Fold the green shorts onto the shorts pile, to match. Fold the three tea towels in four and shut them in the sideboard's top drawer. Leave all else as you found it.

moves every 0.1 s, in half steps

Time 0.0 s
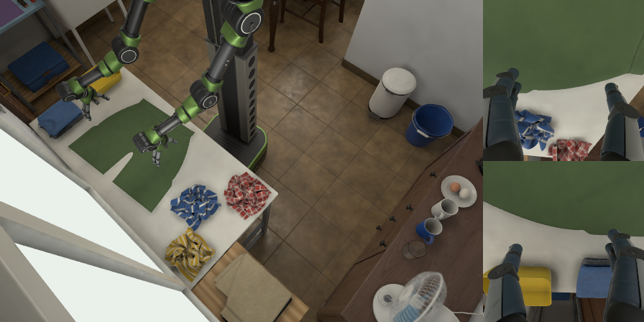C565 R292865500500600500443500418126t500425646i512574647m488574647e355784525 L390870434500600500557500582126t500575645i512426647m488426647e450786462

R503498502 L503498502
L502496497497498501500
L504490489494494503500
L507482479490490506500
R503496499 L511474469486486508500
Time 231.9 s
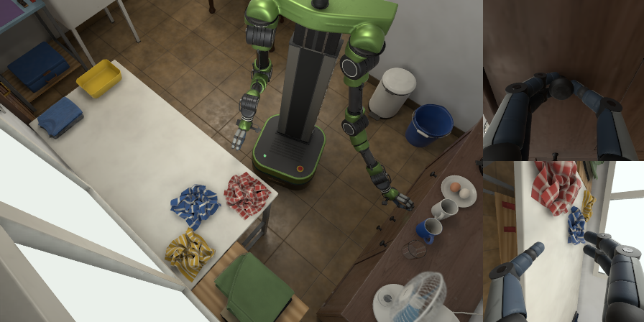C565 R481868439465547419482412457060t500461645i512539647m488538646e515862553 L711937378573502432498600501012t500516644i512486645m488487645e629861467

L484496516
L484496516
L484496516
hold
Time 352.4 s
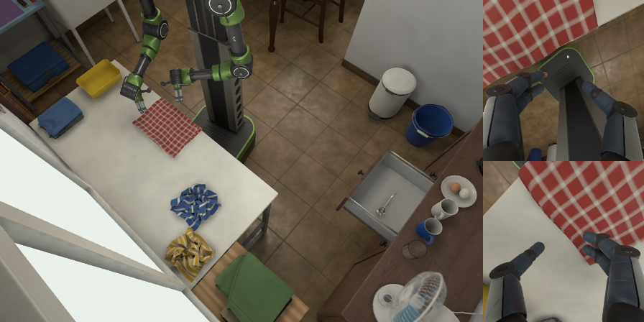C565 R347880511503600501532500405058t500462646i512537647m488537646e381799572 L395880530487599495468500595059t500538646i512463646m488462646e489798510

B512487576
R502498501 B512487578
B512487578
B512487575
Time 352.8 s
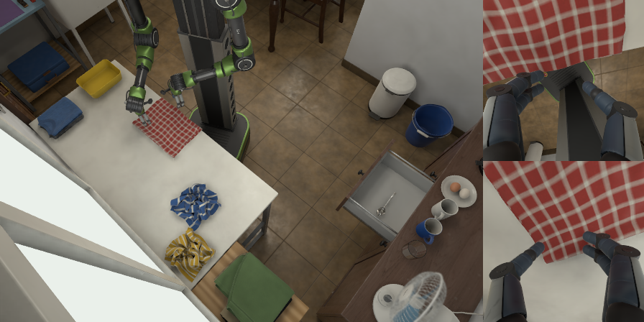C565 R353880490503600502554500416058t500462646i512537647m488537646e371799557 L395880519488599492447500585059t500538646i512463646m488462646e491798521

B511488571
B510489565
B509490558
B507491549
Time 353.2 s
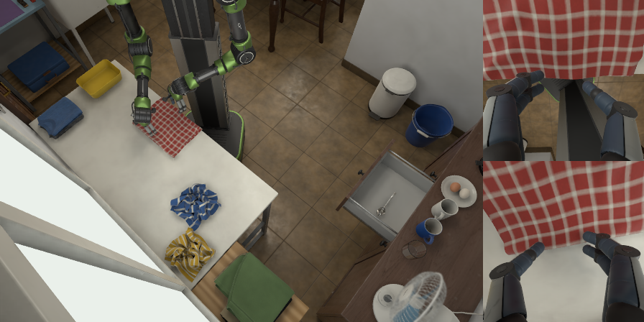C565 R361880474502600503568500427059t500462646i512537647m488537646e366799543 L396880510490599490432500573059t500538646i512463646m488462646e490798531

B506493539
B504496527
B502498515
hold
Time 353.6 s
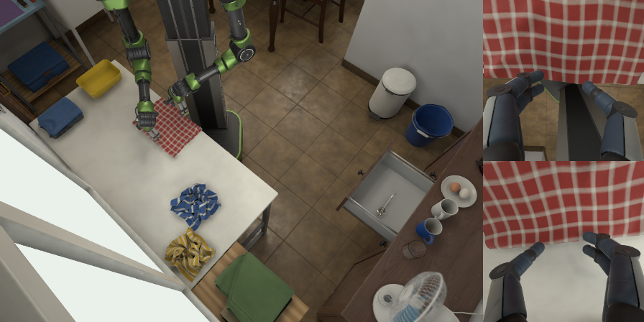C565 R365880468502600503573500432059t500462646i512537647m488537646e365799536 L397880507490599490427500568059t500538646i512463646m488462646e490798536

hold
hold
hold
hold
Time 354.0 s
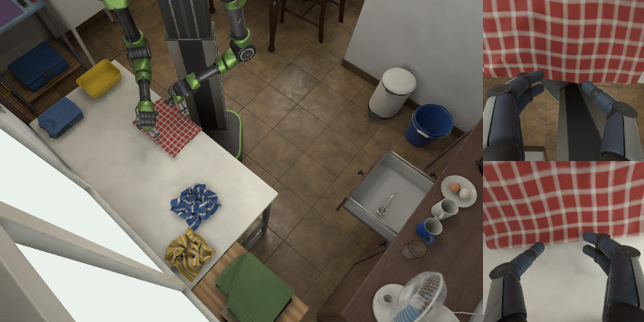C565 R365880468502600503573500432059t500462646i512537647m488537646e365799536 L398880507490599490427500568059t500538646i512463646m488462646e490798536

R500504500 L500504500
R501506503 L498508499
R502512504 L498512499
R504516505 L497516498
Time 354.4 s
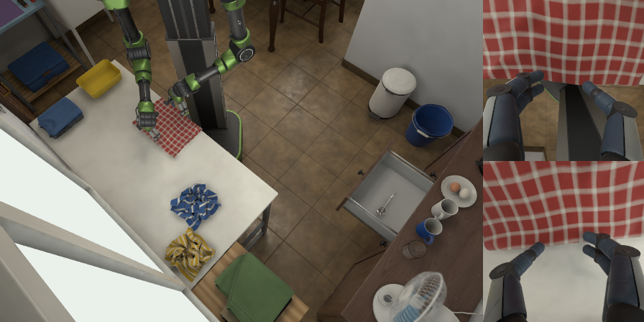C565 R365882469502600503573501432059t500462646i512537647m488537646e365799536 L397882507490599490427500568059t500538646i512463646m488462646e489798535

R504522505 L497520498
R504524505 L497524498
R504526505 L496526495
R504526505 L496526495
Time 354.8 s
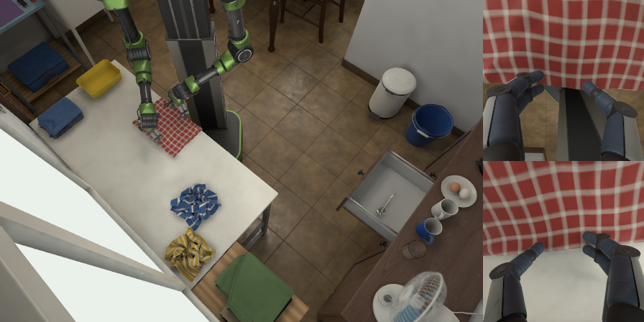C565 R365886469502600503573501432059t500462646i512537647m488537646e365799535 L397886506490599490427500568059t500538646i512463646m488462646e487798535

R504524505 L496524495
R502522504 L497522498
R502518504 L498518499
R502514504 L498514499
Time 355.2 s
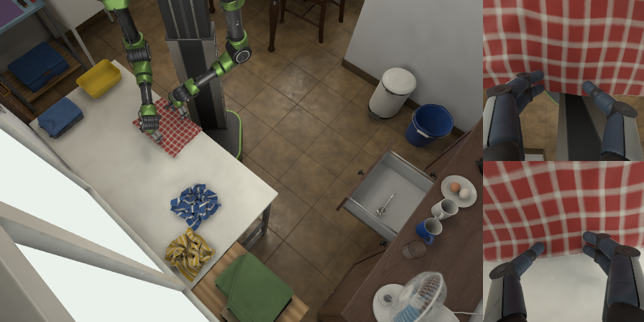C565 R366890470502600503573500432059t500462646i512537647m488537646e365799534 L396889505490599490427500568059t500538646i512463646m488462646e485798533

hold
hold
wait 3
R500502500m500501500 L499502502
R500504500 L499506502
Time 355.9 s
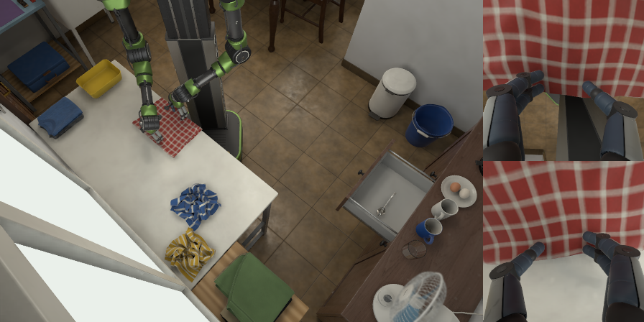C565 R366891470502600503573500432059t500462646i512537647m488537646e365799533 L396890505490599490427500568059t500538646i512463646m488462646e484798533

R500504500 L499508502
R501504503 L500508500
R501504503 L500508500
L502506501
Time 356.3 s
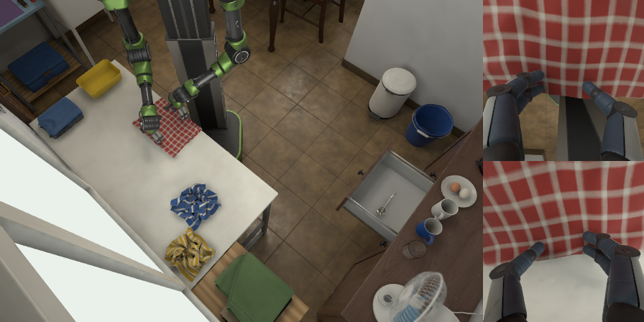C565 R366891470502600503573500432059t500462646i512537647m488538646e365799533 L395891505491599489427500568059t500538646i512463646m488462646e483798533

Lm500500501
R500504500
Rm500501501
L502504501502500501500t500501500
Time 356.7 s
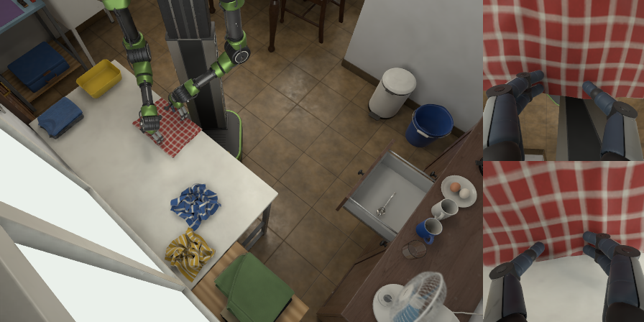C565 R366891470502600502573500432059t500461645i512537647m488538646e365799533 L395891505491599489427501568059t500538646i512463646m488462646e483798533

Ri500501500m500501501
Lm500500502
Rt500499500
R499504502 L502506501
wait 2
Rm500502501
hold
Lm500499501
hold
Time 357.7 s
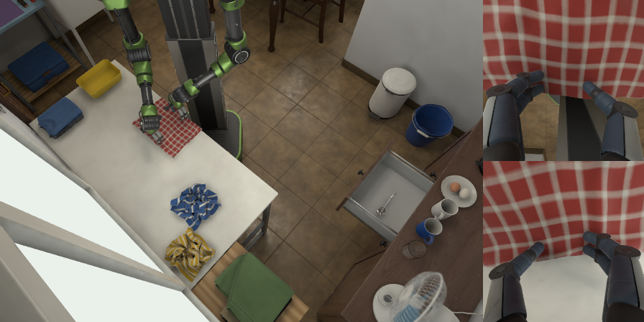C565 R366891470503600502573499432059t500461645i512538647m488538646e365799533 L395891505491599489427501568060t500539646i512463646m488462647e483798533

hold
Rt500502500i500498500m500499500 L502506501t500497500i500502500m500502500
Rt500507499i500495500m500495500 Lt500493499i500505500m500506500
Rt500512498i500491499m500491499 L502504501t500488498i500509499m500509499
Rt500511498i500491499m500490499 L501504503i500508499m500510499
R499504502t500510498i500491498m500490499 Lt500492499i500508499m500510499
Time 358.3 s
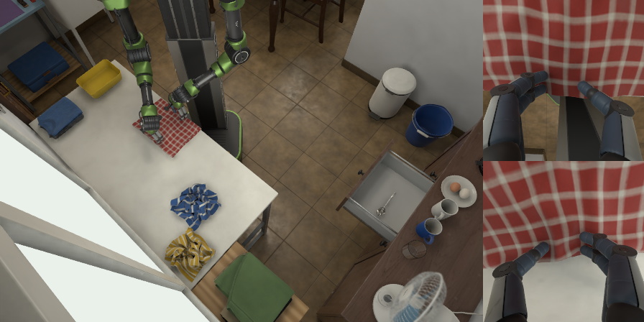C565 R366892469503600502573500432043t500471644i512531646m488531645e365799533 L396891505491599490427501568043t500529644i512470646m488468646e483798533

Rt500505500i500494500 L501504503t500506501i500496501m500498501
R499500502500500500500t500502501m500496501 L499500502500500500500t500508502m500494502
Rt500501501i500497501m500497501 Lm500493502
Rt500502500i500497500m500497500 Lm500492502
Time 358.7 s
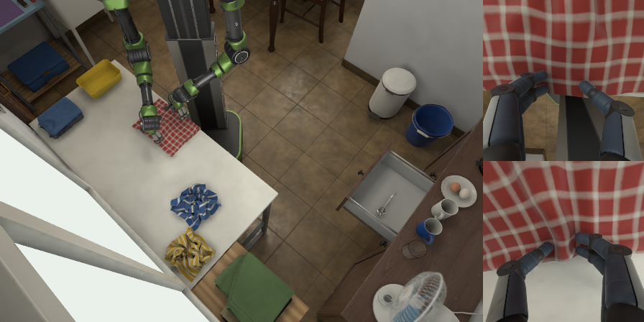C565 R366892469503600502573499432033t500475644i512525646m488526646e365799533 L395891505491599490427501568049t500534645i512467647m488469646e483798533

Rt500503500i500497500m500496500
Rt500503500i500497500 Lm500494501
hold
Lm500495501
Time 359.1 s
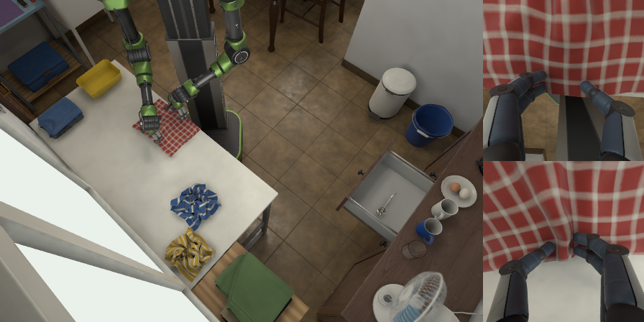C565 R366892469503600502573499432027t500478644i512522646m488523645e365799533 L395891505491599490427501568052t500535646i512466647m488466647e483798533

hold
Rt500499501
Rm500500501
Rt500498501 Lm500497501
Lt500502500i500498500m500495501
L502498501504500498500
L503496499507500492500t500504500i500496500m500493500
L504498500510500490500m500493500
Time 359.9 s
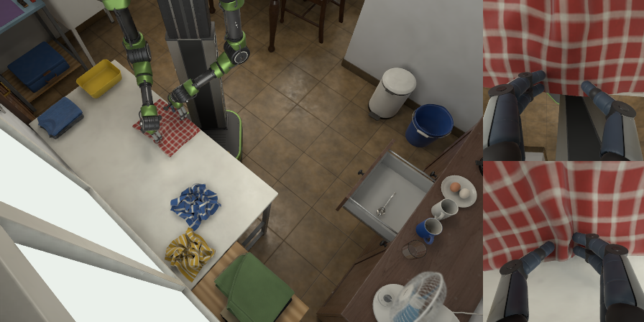C565 R366891469503600502573500432027t500477645i512522646m488522646e365799533 L395891505493599491427501568057t500537646i512464647m488462647e482799532

Ri500501500 L504500500510500490500
L503504502m500501500
L501506503m500504500
L501504503501500498500
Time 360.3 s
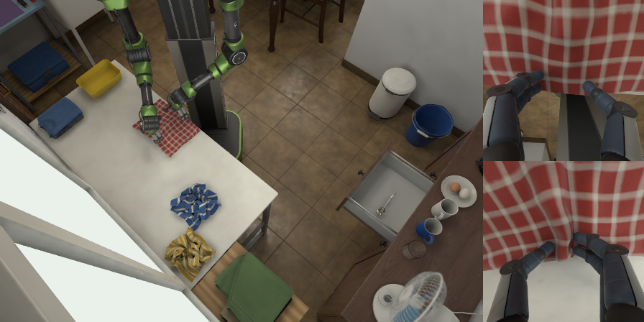C565 R366891469503600502573500432028t500477645i512522646m488522646e365799533 L396891505497600496427501568061t500539646i512462647m488459647e480799531

hold
Lm500503499
Lm500503499
Lm500503499
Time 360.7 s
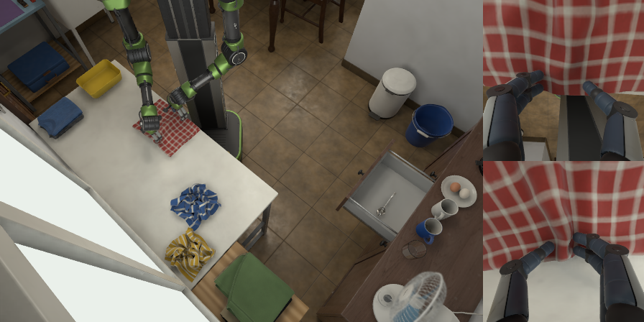C565 R366891469503600502573500432028t500477645i512522646m488522646e365799533 L396891505498600496427501568060t500539646i512462647m488462646e480799531

Lm500502500
hold
Lm500500501
L500504500
hold
Lm500499500
hold
L502506501
hold
Lm500499500
hold
Lm500498500
Lt500501500
Lm500498501
hold
Lt500501500
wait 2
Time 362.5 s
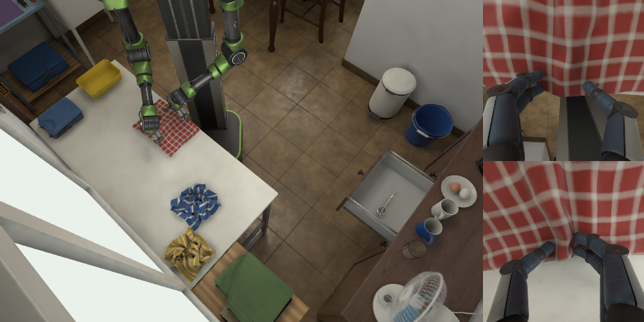C565 R366891469503600502573500432028t500477645i512522646m488522646e365799533 L396891505498600496427501568060t500539645i512462647m488463646e479799531

Lt500499500i500501500m500500501
Ri500500501 Lt500494500i500504500m500504500
R501504503m500501501 Lt500489499i500508499m500508499
Ri500501501 Lt500488498i500509499m500509499
Rt500498501i500501500 Lt500488498i500510499m500511499
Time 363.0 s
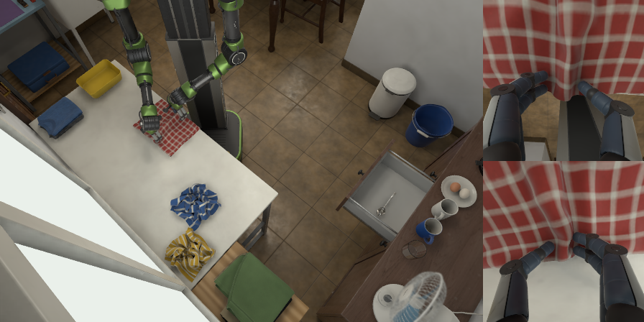C565 R366891469503600502573499432028t500477645i512522647m488522646e365799533 L396891505498600496427501568043t500529644i512470646m488469646e479799531

Rm500502501 Lt500493499
Lt500497500i500504500m500505500
Rt500497501i500502500m500503501 L499504502t500502501i500499500m500500501
Lt500506502i500495501m500496501
Ri500501500 Lt500508502i500494501m500494501
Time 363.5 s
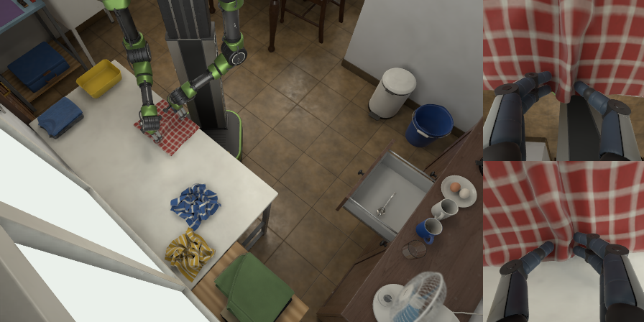C565 R366891469502600502573500432029t500476646i512523646m488522646e365799533 L396892505498600496427501568035t500526644i512473646m488474645e479799531

Lt500509502i500495501m500494502
Rt500498500m500504501 Lt500508501m500494501
Lt500508501m500494501
Rt500498500 Lt500506501m500494501
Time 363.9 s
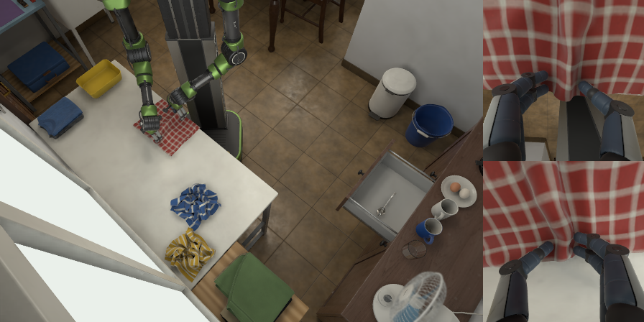C565 R366892469502600502573500432030t500475645i512524646m488522646e365799533 L396891505497600496427501568046t500532645i512469647m488469646e479799531

Lt500501501i500501500m500499501
Rm500504501 Lt500494499i500505499m500504500
Ri500500501m500505502 Lt500487498i500509498m500509499
Lt500484496i500511497m500512498
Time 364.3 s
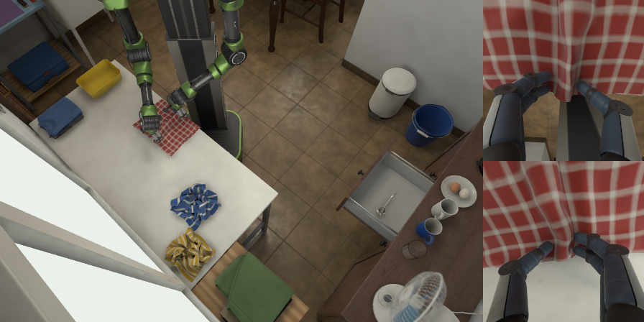C565 R366891469502600502573499432031t500475645i512523647m488523646e365799533 L396892505498600496427501568035t500526644i512474645m488473645e479799531

Lt500485496i500511497m500513497
Lt500491498i500508499m500509499
Lt500498501i500503501m500504501
Rt500500501 L500502500t500503503m500500502
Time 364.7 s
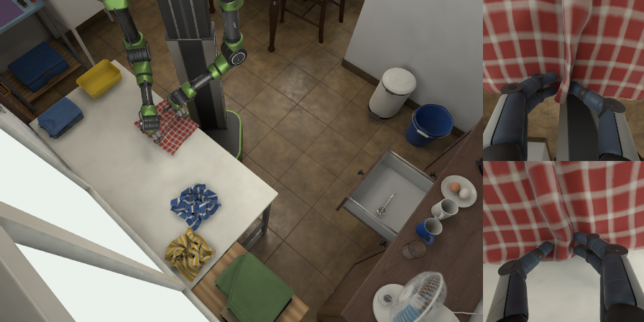C565 R366891469503600502573499432032t500474645i512523647m488523646e365799533 L396892505498600496427501568016t500516642i512483644m488483644e479799531

L502504501
Rt500501501 L502506501t500503502i500499501
Rt500501500i500500499 Lt500503502m500498502
Lt500504502i500499501
hold
L502506501t500506502i500497501m500496502
Rt500500499 Lt500509502i500494501m500493502
Lt500510502i500493501m500491502
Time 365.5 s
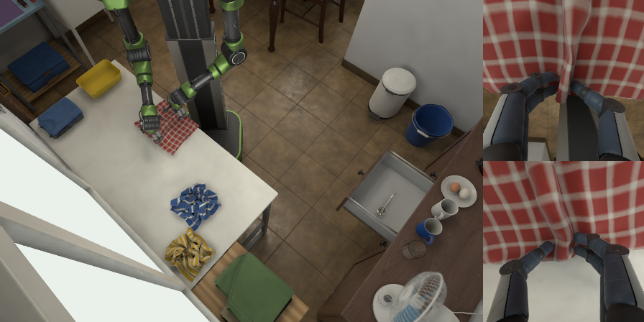C565 R366891469502600502573499432030t500476646i512523646m488523647e365799533 L396892505497600496427501568022t500520644i512479646m488482645e479799531

L502506501t500510502i500493501m500490502
L502506501t500509501i500495500m500491501
L502506501t500508501i500496500m500491501
Lt500507502
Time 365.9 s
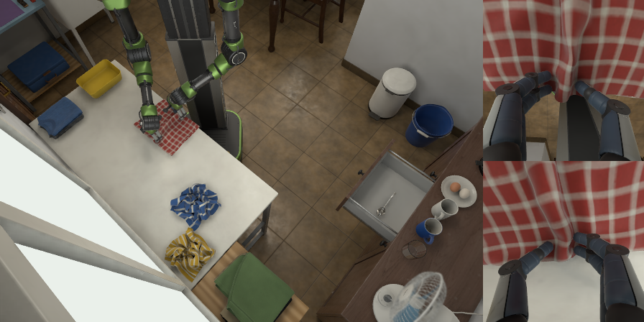C565 R366891469503600502573499432030t500475645i512523646m488523647e365799533 L396891505497600496427501568036t500527645i512473647m488475646e479799531

L502504501t500502501i500501500m500497501
Lt500493499i500507499m500505500
L502506501t500485496i500513497m500513498
Rm500505502 Lt500480493i500516495m500517496
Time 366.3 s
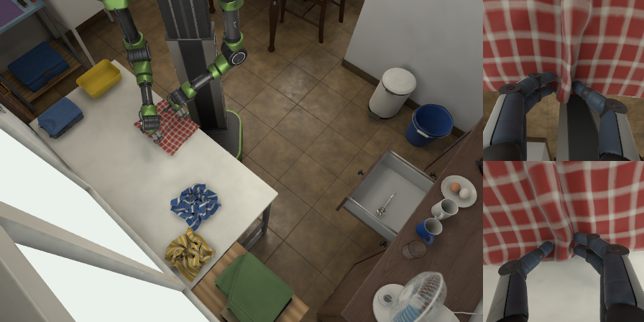C565 R366891469503600502573499432030t500475645i512523646m488523646e365799533 L396892505498600496427501568020t500518643i512481645m488480645e479799531

Rm500501500 Lt500483494i500514496m500515496
Rt500505499i500496499m500496499 Lt500492497i500508498m500508498
Rt500510497i500492498m500492498 L499502502t500500502i500501501m500502501
Rt500513496i500491498m500490498 L499504502t500503503i500498502m500499502
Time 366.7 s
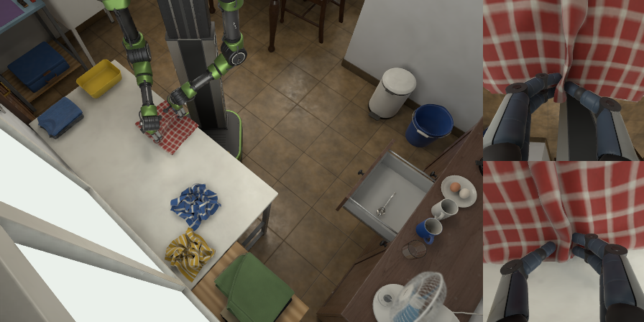C565 R366892469503600502573499432020t500482643i512518645m488519645e365799533 L396892505498600496427501568003t500509641i512489643m488489643e479799531

Rm500492498 Lt500505503i500497502m500498502
Rt500503500i500497500m500496500 L502506501t500505503i500497502m500497502
R500502500t500499502i500500501m500499501 Lt500505503
R500504500t500496502i500501501m500501501 L502506501t500505503i500497502m500496503
Rt500497502i500501501m500501501
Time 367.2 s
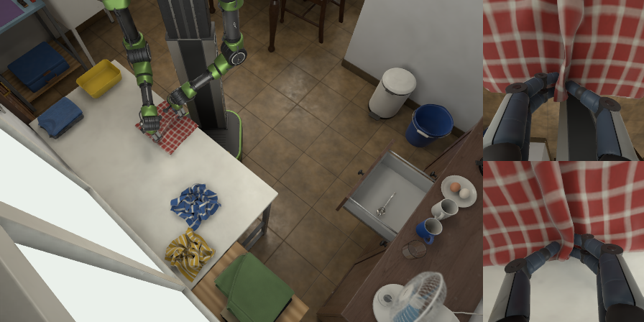C565 R366892469503600502573500432011t500486643i512515645m488513644e365799533 L396892505497600496427501568007t500511643i512487645m488489644e479799531

L502506501
Rt500498501i500502501 L502506501
Rt500496501i500503501m500503502 Lt500505502i500498501m500495502
Rt500495502i500505502m500505502 Lt500508502i500496501m500493502
Rt500494502m500507502 Lt500509502i500495501m500492502
Rt500494502i500505502m500507502 L502506501t500509502i500494500m500491502
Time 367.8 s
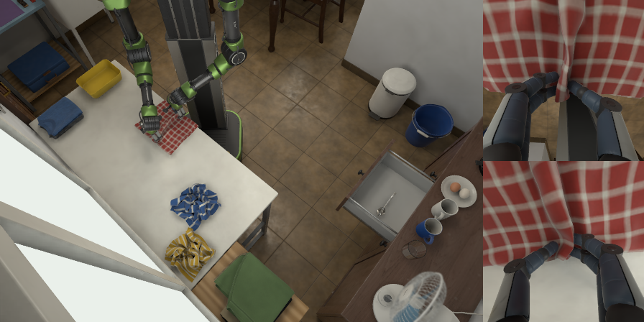C565 R366892469502600502573500432015t500483644i512516646m488515645e365799533 L396892505497600496427501568013t500515644i512484646m488486645e479799531

Rt500494501i500506501m500507502 L503506502t500508502i500495500m500491502
R499504502t500494501i500506501m500507502 Lt500507502i500496500m500492502
Rt500494501i500506501m500507502 Lt500507502i500499500m500493502
Rt500498501i500502501m500503502 Lt500503501m500497501
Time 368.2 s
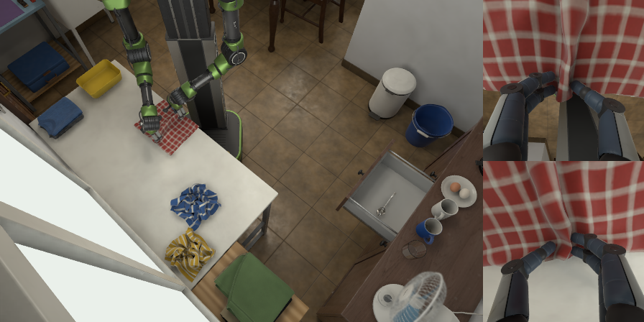C565 R366892469502600502573500432023t500479645i512520646m488518645e365799533 L396891505497600496427501568023t500520645i512479646m488481646e479799531

Rt500506499i500495499m500497500 L502506501t500495499i500505499m500504500
Rt500514495i500489497m500491497 Lt500488496i500510497m500509498
R501504503t500520492i500485495m500486495 Lt500483493i500514495m500513496
Rt500517492i500486495m500486495 L502504501t500483492i500514495m500514495
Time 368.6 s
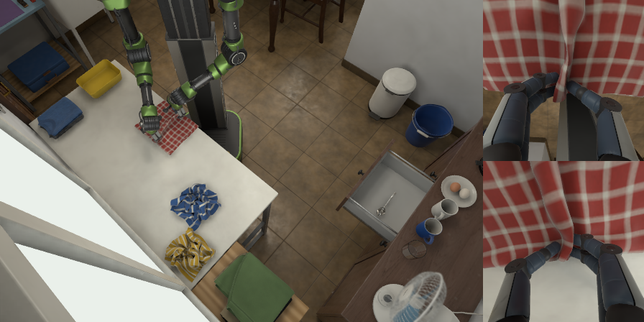C565 R366892469503600502573500432004t500490641i512511644m488511643e365799533 L396892505498600496427501568005t500510641i512488644m488488644e479799531

Rt500510496i500491497m500491498 Lt500490496i500509497m500509497
R501502503t500505499i500495499m500494499 L501502503t500494498i500505499m500506499
Rt500503500i500497500m500496500 L501504503t500496500i500503500m500503500
R501504503t500501501i500499500m500498500 L501506503t500498500i500501500m500502500
